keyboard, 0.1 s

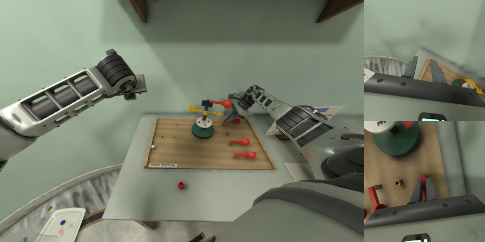R 278 496 535, -41 91 0, 2 1 100, 11. L -193 245 434, -21 65 73, 96 0 27, 35. Base. Head -26 43. Camera 546, 0 68 73, 100 0 0

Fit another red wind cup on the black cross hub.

R> a1 r18 s1 e1 x11
